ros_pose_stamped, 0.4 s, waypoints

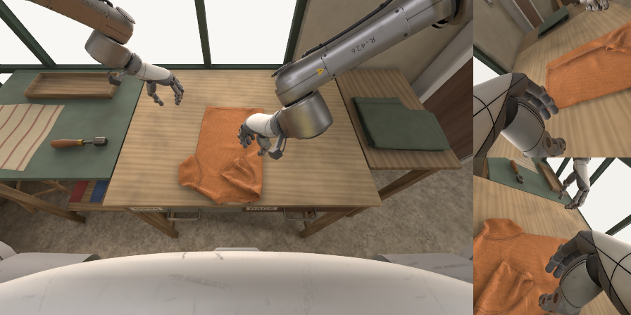R 460 -49 943, 0 -1 -100, 69 73 0, 35, tips 14 25 134, 25 76 135, 6 77 135, -12 77 132. L 668 244 928, -1 0 -100, -26 97 0, 39, tips 14 -23 134, 25 -78 135, 6 -79 135, -12 -79 132. Base. Head 0 59. Camera 125 1 1447, 51 0 -86, 0 -100 0
right_pose: {position: {x: 0.4597, y: -0.0493, z: 0.9426}, orientation: {x: 0.369, y: 0.930, z: -0.003, w: 0.001}}
right_gripper: {position: 0.0349}
right_thumb: {thumb_x: 0.0144, thumb_y: 0.0254, thumb_z: 0.1344}
right_index: {index_x: 0.0246, index_y: 0.0763, index_z: 0.1354}
right_middle: {middle_x: 0.0065, middle_y: 0.0767, middle_z: 0.1354}
right_ring: {ring_x: -0.0118, ring_y: 0.0768, ring_z: 0.1315}
left_pose: {position: {x: 0.6683, y: 0.2445, z: 0.9277}, orientation: {x: 0.132, y: -0.991, z: 0.000, w: 0.004}}
left_gripper: {position: 0.0390}
left_thumb: {thumb_x: 0.0141, thumb_y: -0.0233, thumb_z: 0.1340}
left_index: {index_x: 0.0246, index_y: -0.0782, index_z: 0.1350}
left_middle: {middle_x: 0.0063, middle_y: -0.0787, middle_z: 0.1351}
left_ring: {ring_x: -0.0117, ring_y: -0.0793, ring_z: 0.1316}
base: {forward: 0.0000, left: 0.0000, turn_left: 0.000}
head: {pan: 0.001, tilt: 1.028}

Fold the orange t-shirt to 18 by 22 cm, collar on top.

right_pose: {position: {x: 0.4299, y: 0.1023, z: 0.9126}, orientation: {x: 0.164, y: 0.986, z: 0.000, w: -0.002}}
right_gripper: {position: 0.0351}
right_thumb: {thumb_x: 0.0143, thumb_y: 0.0252, thumb_z: 0.1344}
right_index: {index_x: 0.0246, index_y: 0.0764, index_z: 0.1354}
right_middle: {middle_x: 0.0064, middle_y: 0.0767, middle_z: 0.1353}
right_ring: {ring_x: -0.0118, ring_y: 0.0769, ring_z: 0.1315}
left_pose: {position: {x: 0.7087, y: 0.1755, z: 0.8947}, orientation: {x: 0.022, y: -1.000, z: 0.001, w: 0.002}}
left_gripper: {position: 0.0389}
left_thumb: {thumb_x: 0.0144, thumb_y: -0.0235, thumb_z: 0.1340}
left_index: {index_x: 0.0246, index_y: -0.0777, index_z: 0.1350}
left_middle: {middle_x: 0.0062, middle_y: -0.0782, middle_z: 0.1350}
left_ring: {ring_x: -0.0117, ring_y: -0.0786, ring_z: 0.1316}
